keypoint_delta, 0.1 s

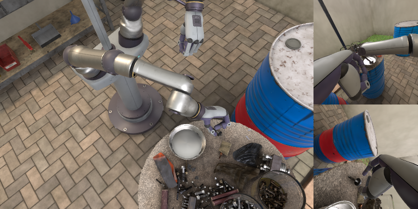R 187 794 281, 33 80 -50, 88 -7 47, 15, tips 17 25 137, 25 77 138, 6 36 99, -11 30 89. L 39 596 528, -35 93 -15, -27 5 96, 0, tips 17 -43 113, 23 -55 114, 5 -35 95, -11 -30 85. Camera 837, -8 89 46, 100 9 0

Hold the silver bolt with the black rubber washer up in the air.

R499506501505500502497500497t500500500i500500501m500500500r500500500 L500500500499500504501500495t500499499i500502499m500502495r500501495
